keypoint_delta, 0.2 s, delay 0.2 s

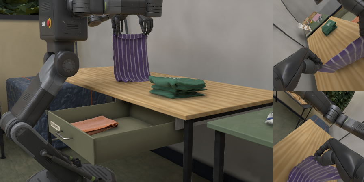R -126 -12 1922, -7 99 10, -54 -13 83, 0, tips 14 40 124, 22 50 125, 7 51 126, -12 47 121, -27 49 109. L 53 -13 2038, 5 100 -1, -54 3 84, 0, tips 14 -41 125, 21 -51 126, 5 -50 126, -13 -47 122, -28 -49 109. Base. Camera 1062, 0 18 98, 100 0 0

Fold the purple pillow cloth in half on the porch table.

R483527526503500497503501497t508542474i496474486m497486492r500500500l500501500 L485528523497499506502499498t507455472i497524487m500514492r500499500l500499500 B500500500
